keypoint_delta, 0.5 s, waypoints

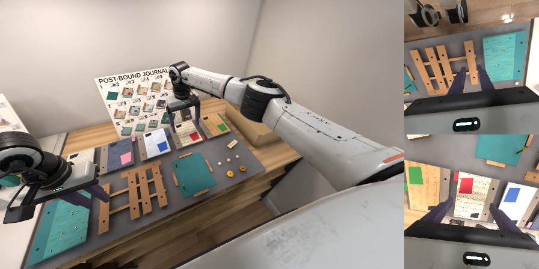R -80 454 486, -1 100 0, -89 0 -45, 113. L -330 453 139, 0 100 0, -92 0 -39, 35. Base. Camera 527, 0 73 69, 100 0 0

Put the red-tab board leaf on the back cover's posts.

R504534500504500493498501506 L500500500 B500500500
